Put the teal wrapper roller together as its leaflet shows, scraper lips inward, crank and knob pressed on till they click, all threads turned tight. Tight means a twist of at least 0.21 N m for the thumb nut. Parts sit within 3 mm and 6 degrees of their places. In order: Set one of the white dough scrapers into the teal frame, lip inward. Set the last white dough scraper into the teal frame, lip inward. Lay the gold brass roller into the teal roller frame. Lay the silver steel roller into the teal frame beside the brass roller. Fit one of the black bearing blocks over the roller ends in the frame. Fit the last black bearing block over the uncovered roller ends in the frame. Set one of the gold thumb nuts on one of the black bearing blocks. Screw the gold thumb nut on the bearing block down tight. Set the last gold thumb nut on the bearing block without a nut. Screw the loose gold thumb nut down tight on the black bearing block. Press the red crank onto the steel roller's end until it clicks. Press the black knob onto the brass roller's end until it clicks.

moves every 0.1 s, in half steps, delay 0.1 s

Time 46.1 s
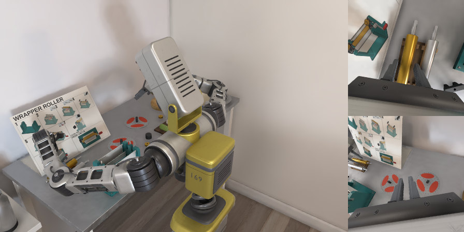C531 R450680598430571504505499600014e556666588 L372729512514597522586500448042e406681441

hold
L500498500500500500460
L500498498500500500460
L500500498500500500460
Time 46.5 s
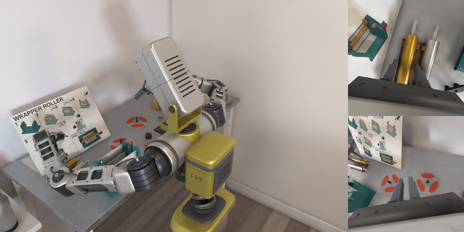C531 R450680598430571504505499600014e556666588 L372729512514597522586500448030e406681441

L500500500500498500490
L500500500500498500490
L498500500500500500490
hold
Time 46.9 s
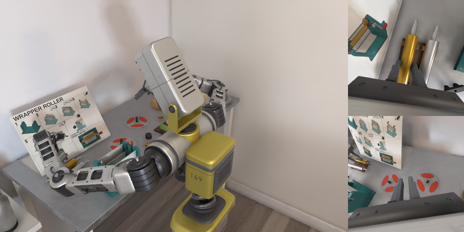C531 R450680598430571504505499600014e556666588 L372729512514597522586500449029e406681441

hold
hold
hold
L500480500
L500460500500502502500
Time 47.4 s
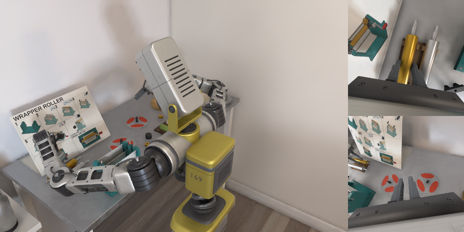C531 R450680598430571504505499600014e556666588 L372728512514597522586499449029e406680441

L500442504498510508500
L502434504493520512500
L506438506491528514500
L508446508491530516500
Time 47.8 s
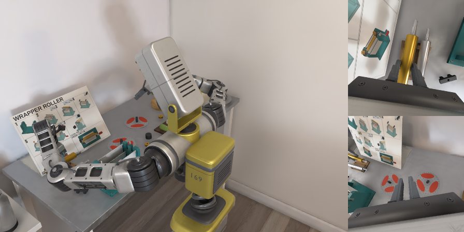C531 R450680598430571504505499600014e556666588 L373716513509598517578504437029e405674443

L508454510491530518500
L507458512489530518500
L510464510489530516500
L510466510489530516500
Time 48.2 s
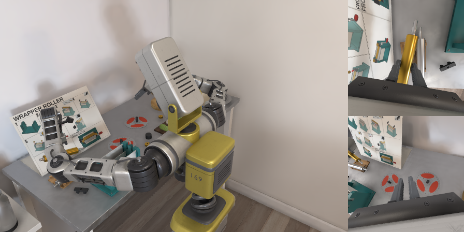C531 R450680598430571504505499600014e556666588 L374707515499600508561507421029e405668447

L510470510487530515500
L508472510487528515500
L510474510487528515500
L510476510487530515500
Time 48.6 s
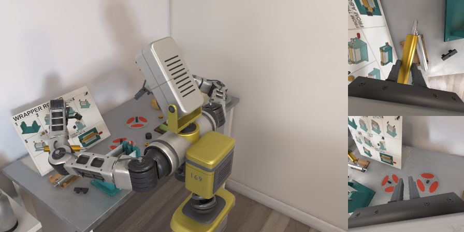C531 R450680598430571504505499600014e556666588 L376701517487599500541505409029e406663451

L510478510485530515500
L510480508485528515500
L510482508485528515500
L512482507485528513500
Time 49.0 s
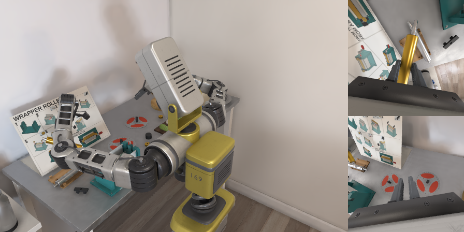C531 R450680598430571504505499600014e556666588 L378697519475597493519498402029e407660454

L512482507483528513500
L512484507483528515500e505480512
Re500498500 L512486507483528515500e504476508
L512486505483528513500e504472508
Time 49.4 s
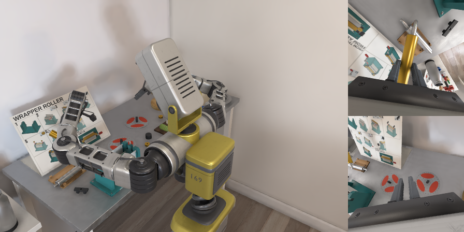C531 R450680598430571504505500600014e556667588 L381694521462592488498486401029e408656456

L514486503481528511500e506468508
L514490503481528511500e506470506
L514488503481528513500e506468504
L516490501481528513500e506472506
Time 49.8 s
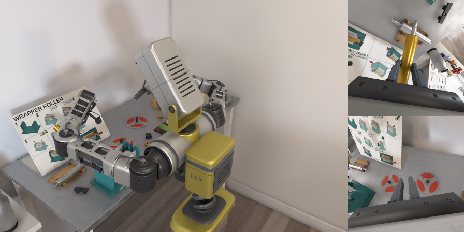C531 R450680598430571504505499600014e556666588 L383692521451586485479471407029e409649457

L518490501481528511500e506474504
L518490501479528511500e508472504
L518492499480528509500e508476506
L520494497480526509500e506482502
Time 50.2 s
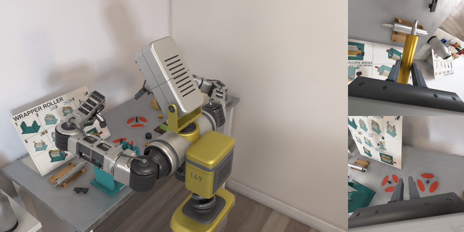C531 R450680598430571504505499600014e556666588 L387691521441579484462456419029e411643458

L522494495480526509500e506478500
L522494495480528509500e510470504
L524494495480528509500e510470502
L528496493478528507500
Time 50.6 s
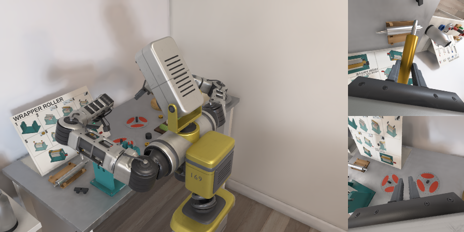C531 R450680598430571504505499600014e556666588 L392690520432572486450441436029e412638459

L528498493478528505500e508480502
L528498491480528505500e512470503
L532500492480528505500e512472503
L537500490478528505500
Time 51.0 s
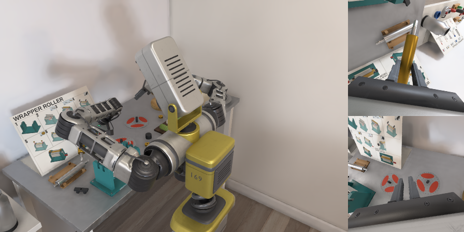C531 R450680598430571504505499600014e556666588 L399690518427567490441430459029e414633459

L539500490478528503500
L539502488480528503500
L541502486480528501500
L545502486480528499500
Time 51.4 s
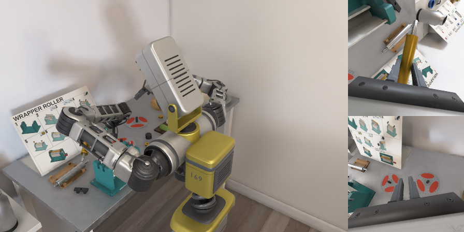C531 R450680598430571504505499600014e556666588 L407691515424565496437424485029e416630459

L549504488480530499500e514476503
L549506488480530499500e520468505
L551508486482530497500e518474505
L553510484482530495500
